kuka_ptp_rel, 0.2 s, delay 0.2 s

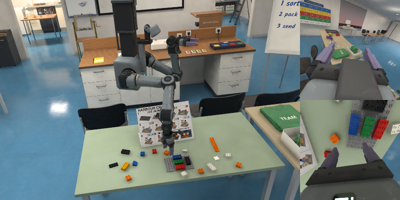R joints 93 -2 110 91 70 2 -42, 426 -528 853, 1 0 -100, 68 -73 0, 75. L joints 57 2 -18 132 5 -96 13, 518 127 1422, 99 -15 2, -15 -99 3, 94. Torso joints 386. Base. Camera 734 -1808 2014, -27 83 -50, 96 28 -6

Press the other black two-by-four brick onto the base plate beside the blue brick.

R: PTP_REL {A1 -0.63, A2 0.91, A3 -0.92, A4 7.75, A5 1.20, A6 -2.96, A7 -15.36}
L: PTP_REL {A1 -0.08, A2 0.13, A3 -0.15, A4 0.07, A5 -0.01, A6 0.04, A7 0.23}
